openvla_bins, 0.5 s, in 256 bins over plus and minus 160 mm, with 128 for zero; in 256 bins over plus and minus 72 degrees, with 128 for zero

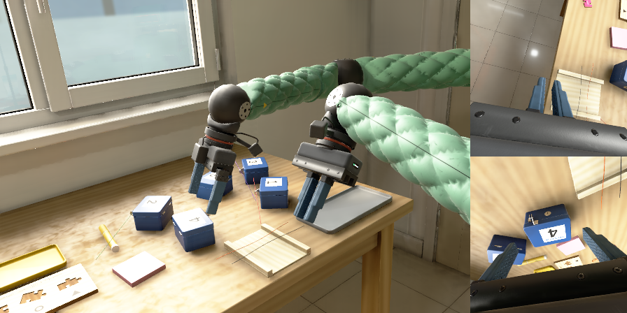R -71 90 842, -29 95 16, 41 27 -87, 110. L 125 101 686, -40 91 -8, -63 -21 75, 13. Camera 448, -9 -94 -33

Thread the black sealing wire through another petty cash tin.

115 168 135 128 128 128 254 128 128 128 128 128 128 30
